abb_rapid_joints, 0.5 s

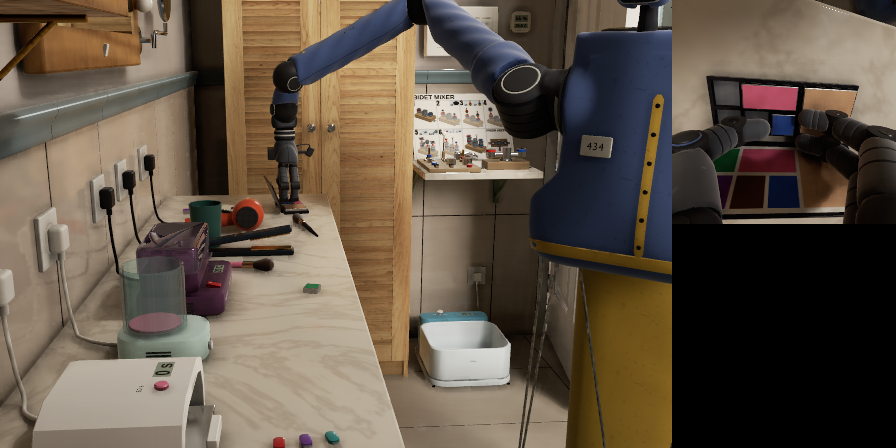R joints 48 133 -85 101 -56 24 14, 80 -955 20, 4 4 -100, 62 78 6, 29, tips 0 -27 159, 15 25 160, -15 24 161. Torso joints 590. Base. Camera 1595 424 441, -76 -60 -23, -62 79 0
MoveAbsJ [47.9,133.0,-85.0,100.9,-56.1,24.5,14.3], vmax, fine, tool0;
g_MoveTo 28.6;
Set_thumb [0.0,-26.6,159.0];
Set_index [15.2,24.6,160.4];
Set_middle [-15.2,24.5,160.6];
Set_torso [590.0];
Set_base [0.0,0.0,0.0];

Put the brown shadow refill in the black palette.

MoveAbsJ [48.1,134.2,-77.7,99.4,-64.3,26.0,35.2], vmax, fine, tool0;
g_MoveTo 31.5;
Set_thumb [0.0,-27.6,159.0];
Set_index [15.2,26.6,160.4];
Set_middle [-15.2,26.5,160.6];
